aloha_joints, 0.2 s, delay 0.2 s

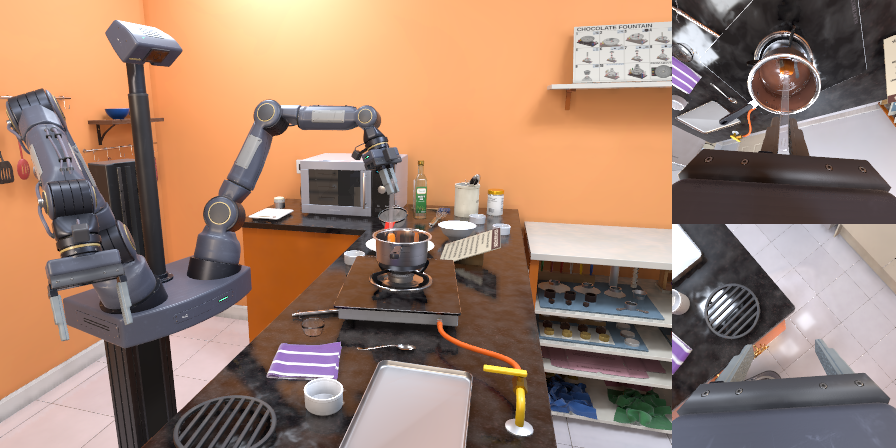R joints 33 0 5 109 -20 38 0, 408 -445 1071, 40 -15 -91, -34 -94 0, 88. L joints 28 15 14 71 -9 67 146, 537 408 1184, 43 -11 -90, 27 96 1, 12. Torso joints 546. Base. Camera 1171 -870 1430, -53 81 -24, 84 54 -1
[0.490, 0.270, 0.253, 1.233, -0.162, 1.163, 2.552, 0.11, 0.582, -0.008, 0.092, 1.907, -0.349, 0.659, -0.003, 0.80, 0.546, 0.000, 0.000, 0.000]

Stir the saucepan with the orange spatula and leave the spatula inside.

[0.331, 0.391, 0.252, 1.123, -0.262, 1.182, 2.711, 0.00, 0.581, -0.006, 0.092, 1.906, -0.350, 0.659, -0.001, 0.80, 0.546, 0.000, 0.000, 0.000]
